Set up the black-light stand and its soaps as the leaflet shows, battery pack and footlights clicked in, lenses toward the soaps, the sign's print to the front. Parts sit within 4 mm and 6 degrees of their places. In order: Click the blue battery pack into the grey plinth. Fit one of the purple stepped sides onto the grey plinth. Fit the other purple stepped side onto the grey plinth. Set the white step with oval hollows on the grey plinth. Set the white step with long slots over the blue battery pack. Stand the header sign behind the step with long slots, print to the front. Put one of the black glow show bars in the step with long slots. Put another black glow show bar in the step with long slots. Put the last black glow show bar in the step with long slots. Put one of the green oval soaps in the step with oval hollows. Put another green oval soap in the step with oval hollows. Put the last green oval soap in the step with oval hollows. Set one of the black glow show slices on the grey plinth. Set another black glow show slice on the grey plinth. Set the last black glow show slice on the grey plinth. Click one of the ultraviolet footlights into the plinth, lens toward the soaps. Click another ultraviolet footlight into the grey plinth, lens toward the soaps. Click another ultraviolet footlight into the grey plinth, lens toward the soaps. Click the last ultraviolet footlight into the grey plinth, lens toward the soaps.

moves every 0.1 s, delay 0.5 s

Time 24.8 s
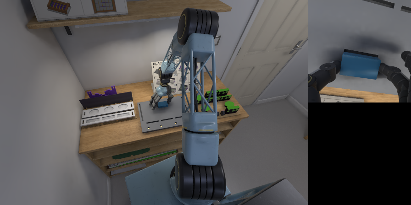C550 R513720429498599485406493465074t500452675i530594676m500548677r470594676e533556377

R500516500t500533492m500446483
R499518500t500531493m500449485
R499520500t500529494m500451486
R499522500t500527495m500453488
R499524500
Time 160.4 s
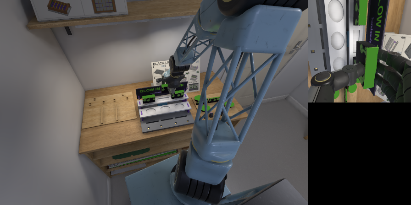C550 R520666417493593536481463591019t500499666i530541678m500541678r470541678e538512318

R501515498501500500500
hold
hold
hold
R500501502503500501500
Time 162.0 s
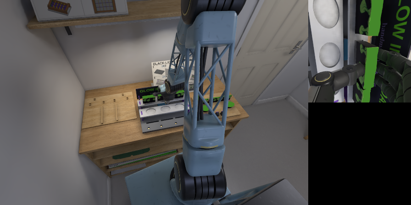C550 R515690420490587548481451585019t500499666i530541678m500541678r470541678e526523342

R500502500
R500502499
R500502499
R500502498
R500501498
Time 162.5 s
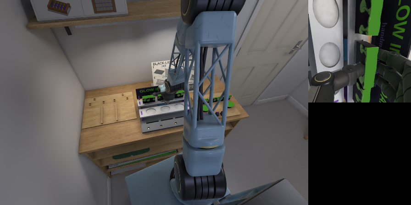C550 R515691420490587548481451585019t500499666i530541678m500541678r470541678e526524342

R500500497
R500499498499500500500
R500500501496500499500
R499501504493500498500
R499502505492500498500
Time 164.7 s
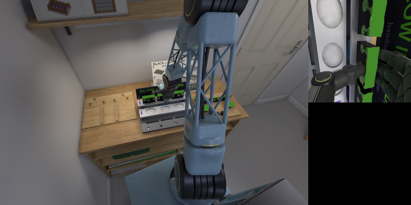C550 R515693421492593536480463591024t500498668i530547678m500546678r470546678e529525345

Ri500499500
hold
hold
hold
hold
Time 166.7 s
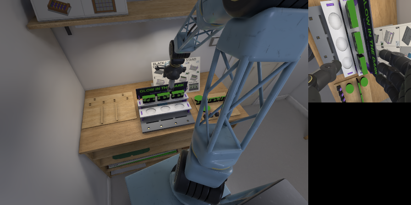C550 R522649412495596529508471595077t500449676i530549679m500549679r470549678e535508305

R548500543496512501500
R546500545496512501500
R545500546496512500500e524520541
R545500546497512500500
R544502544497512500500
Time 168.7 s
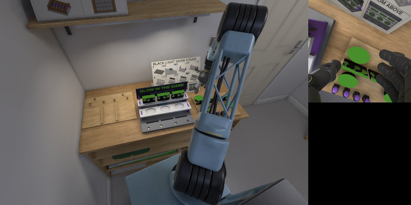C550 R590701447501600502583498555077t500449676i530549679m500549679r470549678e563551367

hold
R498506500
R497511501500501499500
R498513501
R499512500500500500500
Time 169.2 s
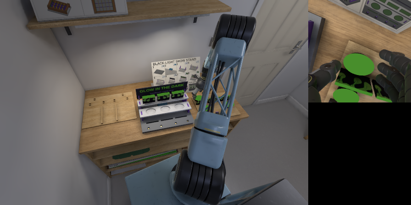C550 R590715447501600502585498553077t500449676i530549679m500549679r470549678e564559373

R501507499
hold
hold
hold
R500500500t500501500i500498500m500498500r500498500
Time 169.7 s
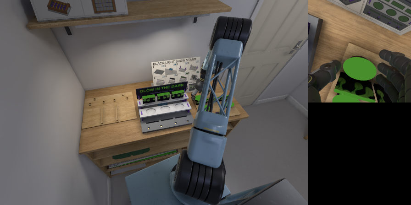C550 R589719447502600502585497552077t500449676i530549679m500549679r470549678e563561375

Rt500505500i500495500m500495500r500495500
Rt500508500
Rt500505500i500495500m500495500r500495500
Rt500500499i500495500m500495500r500499500
Rt500501499i500499499m500499499
Rt500512498i500496499m500495499r500494499
Rt500523495i500491498m500491498r500489498
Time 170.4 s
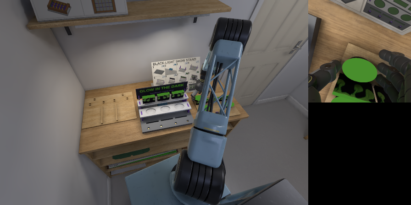C550 R589720447502600502585497553075t500449676i530547679m500548679r470547678e564562376

R500497500500499500500t500530493i500487498m500486498r500485498
R500485500500496500500t500527493m500485497r500484497
R499470498500491500500t500527494i500492499m500481497r500480497
R497459491499483500500t500524495i500497500
R495458483499476500500t500521496i500499500m500482497r500481497
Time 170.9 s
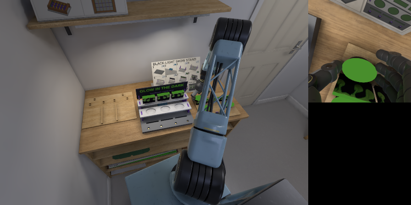C550 R589720447502600502585497553068t500453676i530542678m500544678r470546678e564562376

R492466474499471500500t500519496i500502500m500483497r500482497
R490477466499469500500t500517497i500503501m500484498r500483498
R488488461499469500500t500516497i500504501m500485498r500484498
R487495460498469501500
R484498460498469501500t500516497m500486498
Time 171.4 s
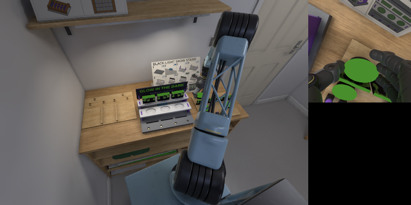C550 R589709445502600502577497564065t500458675i530528676m500546678r470547678e564555370

R481500462499469501500e508486479
R474500465499469500500e505488482
R470500469499469500500e500489486
R465500475499469501500
R462500480498469501500
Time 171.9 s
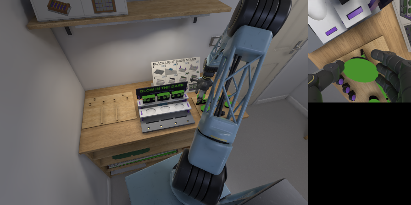C550 R583698427501600502529498596065t500457675i530531677m500545678r470547678e567540355

R460500485499469500500
R458500489499469500500
R457499492499469501500
R457499495499469501500
R457500496499469501500
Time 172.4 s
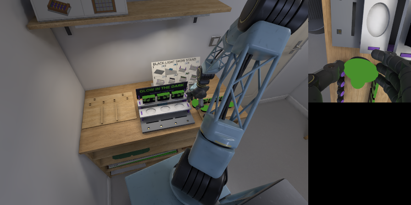C550 R568699410501600501470499596065t500457675i530532677m500545678r470547678e568533346

R456500497500469501500
R457500497500469501500e496505507
R457500497500469501500
R457500497500469501500
R456500497500469501500
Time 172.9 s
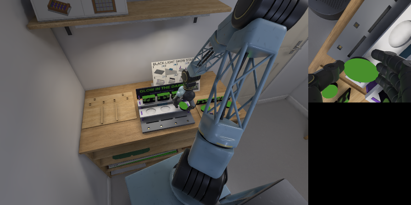C550 R546699404500600500422500562065t500457675i530532677m500545678r470547678e562531346

R456500497500469502500
R457500498500470502500
R456501497500472501500
R455503497500476501500
R464507498500484501500
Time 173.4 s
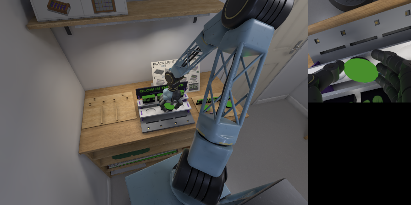C550 R522699403500600499400500507065t500457675i530532677m500545678r470547678e558533350

R477511499500491501500
R490508499
hold
hold
hold
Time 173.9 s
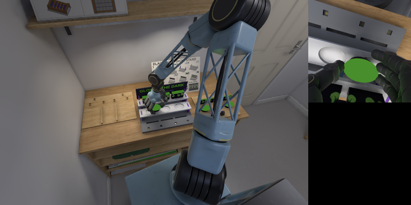C550 R498699402499600499411499455065t500457675i530532677m500545678r470547678e552538358

R501504502
R502508503e502507507
R502509502e501507507
R501507501e499504505
R500504500e498503503
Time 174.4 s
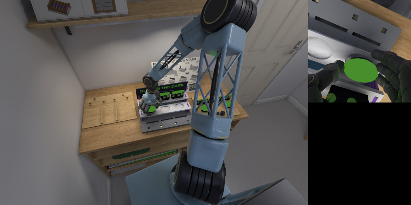C550 R491702401499600499415498448065t500457675i530532677m500545678r470547678e549541362

R500503500e498502502
Re499501501
hold
R500500500
hold
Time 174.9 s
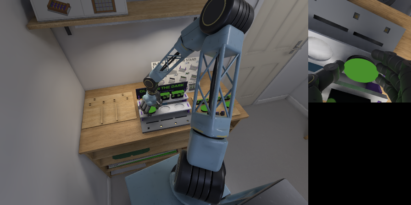C550 R492706402498600499415498448065t500457675i530532677m500545678r470547678e549543365

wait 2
Rt500513498i500499500m500489499r500488498
Rt500504500i500499500m500496500r500496500
Rt500499500i500501500m500501500r500501500
hold
Ri500502500m500501500r500501500
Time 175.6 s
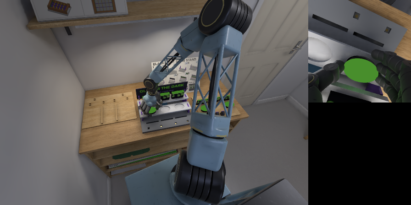C550 R492707402498600499415498448065t500457675i530532677m500545678r470547678e549544365

Rt500500499i500502500m500501500r500501500
Rt500498500i500504500m500503500r500503500
Rt500493500i500509501m500507500r500507500
Rt500493500i500513501m500506500
Rt500495500i500512501m500503500r500503500
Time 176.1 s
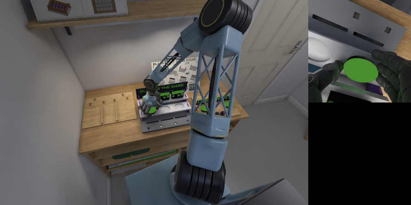C550 R492707402498600499415498448069t500455676i530532677m500547678r470549678e549544365

R500498499t500498500i500508500m500499500r500499500
R502485499m500497500r500497500
R508473499i500502500m500497500r500497500
R527470497500501500500m500497500r500497500
R546475495500502500500r500497500
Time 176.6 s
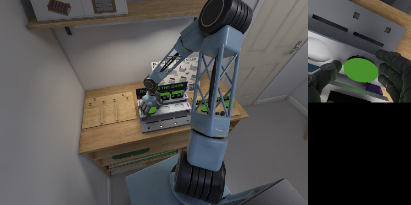C550 R492707402498600499415498448081t500449676i530543678m500553678r470555678e549544365

R559485493500503500500
R565495493499504500500e538492473
R566501495499504500500e538497477
R566502497500503500500e535499478
R565503500500503499500e534502481
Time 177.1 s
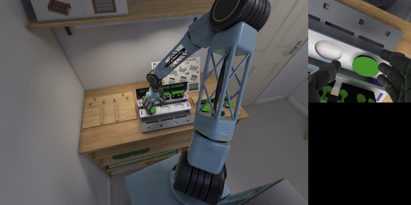C550 R500697401499600499414498449079t500448676i530549678m500550678r470552678e554538357

R565506504500504499500
R564509510500504499500
R563511514500504499500
R562514518500503499500
R560516521500503500500
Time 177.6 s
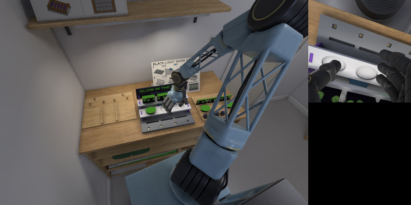C550 R535694398498600499411498454078t500448676i530549678m500550678r470550678e573533342

R559517524500504499500e533527503
R557517525500504499500e531528504
R553519525501503499500
R547520523501503499500
R532521516
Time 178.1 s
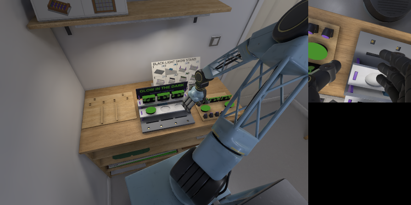C550 R570700405498600499408498460078t500448676i530549678m500550678r470550678e592539337

R517519508
R506512503
hold
hold
hold
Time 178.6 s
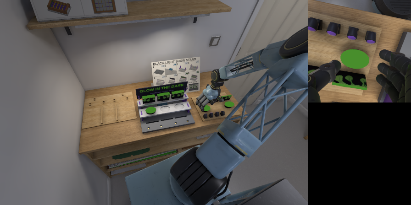C550 R598711417498600498406498466078t500448676i530549678m500549678r470550678e608555339

hold
hold
Rt500505500i500496500m500516499
Rm500515500
Ri500496500m500516499
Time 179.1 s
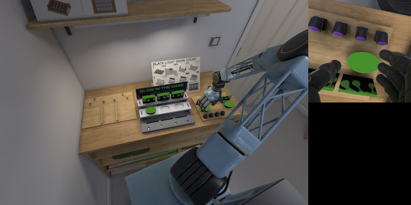C550 R601715418499600499406499466078t500448676i530549678m500549678r470550678e610560341

Rm500516498
Rm500516497
Rm500516496
Rm500516496
Rm500516495
Rm500513496
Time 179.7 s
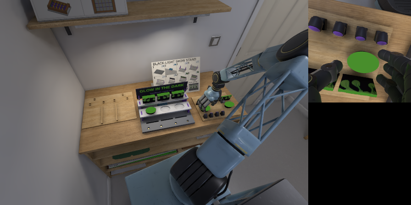C550 R601715418499600499406499466088t500452676i530546678m500564678r470550678e610560342

Rm500510497
Rm500508498
Rm500507498
Rm500495505
Rm500501501
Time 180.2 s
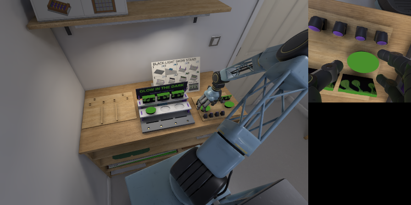C550 R601715418499600499406499466112t500453676i530545678m500588673r470550678e610560341

Rm500508496
Rm500513493
hold
Rm500507497
Rm500505498
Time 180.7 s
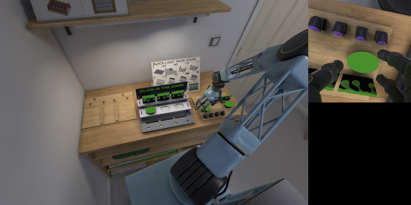C550 R601715418499600499406499466124t500453676i530545678m500600670r470550678e610560341

Rm500505497
Rm500506497
Rm500506496
Rm500505497
Rm500506495
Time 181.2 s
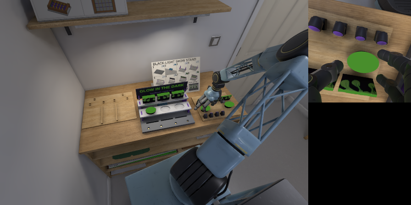C550 R601715418499600499406499466135t500453676i530545678m500612665r470550678e610560341

hold
R500501501m500505496
R499506501500499500500
R499511501
R499513501
R499512500
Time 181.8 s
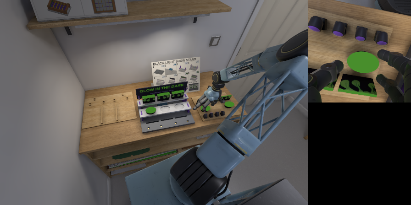C550 R601715418499600499406499466146t500453676i530545678m500622659r470550678e610560342

R500508500t500501500
hold
hold
hold
Rt500510500i500489500r500487500
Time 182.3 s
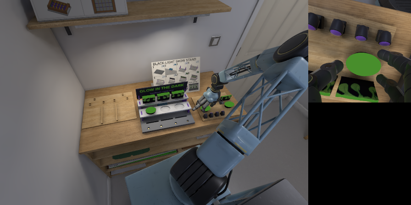C550 R601719418499600499406499465150t500453676i530545678m500627655r470550678e611562344

hold
Ri500489500r500489500
Rt500509499i500491500r500494500
Rt500514497i500489499r500491499
Rt500516496i500488499r500488498
Rt500518495i500486497r500486497
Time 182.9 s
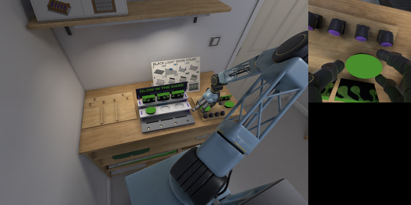C550 R601721419499600499406499465145t500458676i530540678m500626655r470544679e611564345

Rt500520494i500485496r500485497
Rt500521494
Rt500522494i500485496
hold
hold
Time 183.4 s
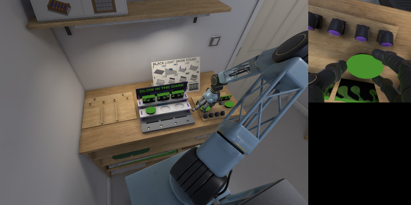C550 R601721419499600499406499465141t500462676i530533679m500626655r470540679e611564345

R499487500500499500500
R498473500500498500500
R492461499e494477483
R483457498e489474483
R468463498e481473491
R453474497e476477500
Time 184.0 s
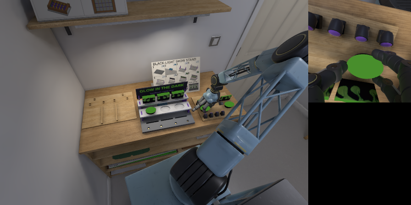C550 R601720418499600499406499465140t500463675i530533679m500626655r470540679e611564345

R445487497e474483508
R443496496e473488514
R442500496e472491516
R442500496e472493516
R447501496e475496515
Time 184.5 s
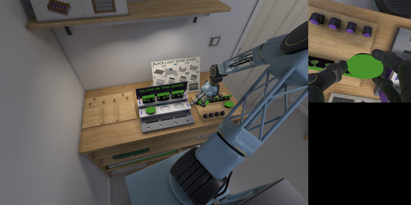C550 R590701418499600499407499464140t500463675i530533679m500626655r470540679e605551338

R455503496e478498515
R469508497e485502514
R482510499e492505512
R493507500e498505507
R498502499e500502502
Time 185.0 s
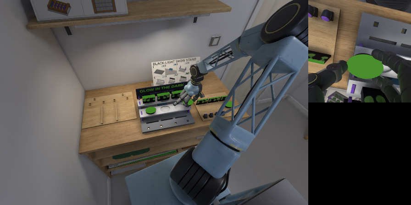C550 R559699416499600499407499464140t500464675i530533679m500626655r470540679e590544345

Re501501499
hold
R501500500
R501504501
R501508502
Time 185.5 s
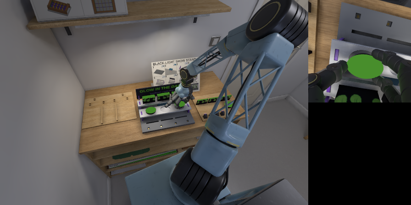C550 R547703415499600499407499464140t500464675i530533679m500626655r470540679e582544351

R501509502
R500507500
R500504499
R500503500
hold
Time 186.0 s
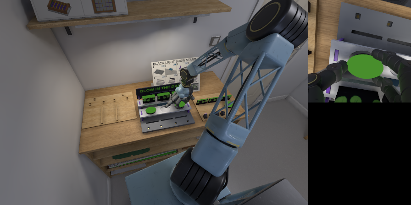C550 R547704416499600499407499464140t500464675i530533679m500626655r470540679e582545352

R500501500
hold
hold
Rt500491500i500511500r500509500
Rt500483500i500512500r500514500
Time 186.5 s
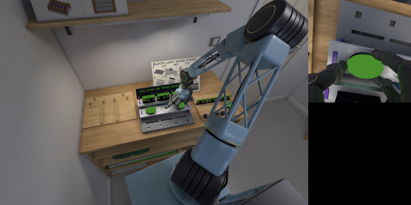C550 R548707416499600499407499464140t500464675i530533679m500626655r470540679e582547354

Rt500479499i500513500r500515500
Rt500487500i500512500r500512500
Rt500499500i500503500r500501500
Rt500506501i500499500r500496500
Ri500496499r500494499
Rt500505500
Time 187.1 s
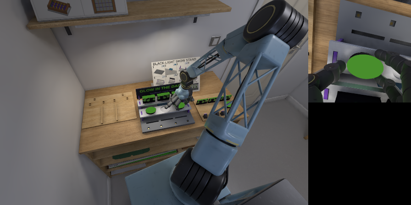C550 R548707416499600499407499464148t500455676i530541679m500626655r470550679e582547354

Rt500504500
hold
hold
Rt500501500
R500497500t500481500i500505500m500463522r500499500
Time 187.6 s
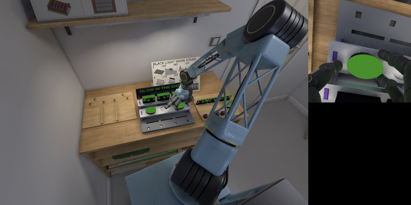C550 R548707416499600499407499464151t500453676i530545678m500626655r470551678e582547354

R500485500t500484500m500459523
R500471500500501500500t500491500m500462517
R499455500t500502500m500479505
R500444500499501500500t500504500m500486501
R500438499t500504500m500489500e497472463
R502438498t500504500m500489500e496473462
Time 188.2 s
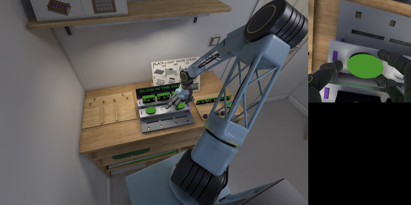C550 R548706416499600499407499464138t500447676i530546678m500609669r470550678e582547353

R513446494t500504500m500490500e498476461
R527458488t500499500m500489500e503480461
R543477480t500501500m500489500e510487464
R554492475t500501500m500489500e515492467
R559500473m500489500e516496469
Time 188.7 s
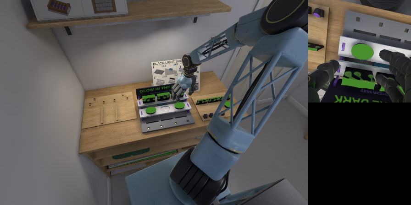C550 R548679416499600499406499465105t500445676i530549678m500573678r470550678e580534338

R560500474t500502500i500499500m500501500r500498500e516497470
R559500476t500509499i500496500m500499500r500495500e517500473
R560500481t500501500i500501500m500498500r500501500
R562500489r500501500
R563500498i500502500m500495500
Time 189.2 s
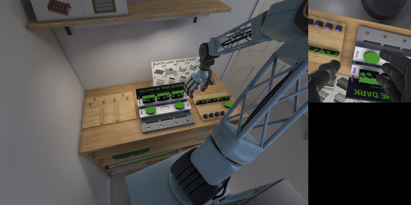C550 R568664406499600499406499465087t500447676i530549678m500557678r470550678e583524318

R563500509500500499500t500498500m500496500r500501500
R561500519
R557500529e531527514
R553500536
R551500540
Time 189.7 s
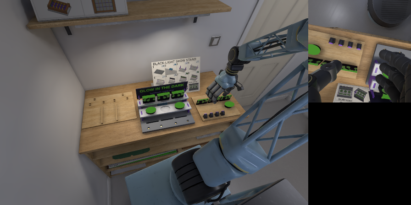C550 R601663396498600499406498465080t500450676i530549678m500553678r470549678e593525305

R548502541
R543511538
R537524532
R521542520e518535521
R506557508
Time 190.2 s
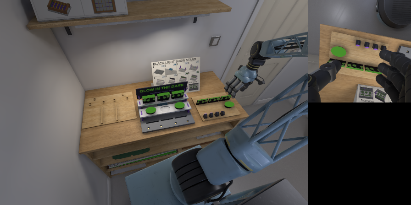C550 R633663409498600498406498465078t500449676i530549678m500550678r470549678e609538309

R499564502
R497564502
R497561502
R498555501e511529512
R498542500
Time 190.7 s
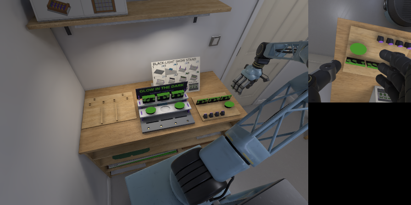C550 R651677423498600498406497465078t500449676i530549678m500550678r470549678e620558324

R499529500
R499514500
hold
hold
hold
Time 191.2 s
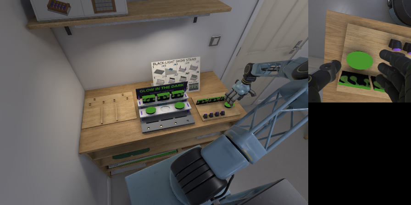C550 R651709424499600498406498465078t500449676i530549678m500550678r470549678e627575332

R499506500
R499512499501499501500
R499514499
R500512500
R499507500
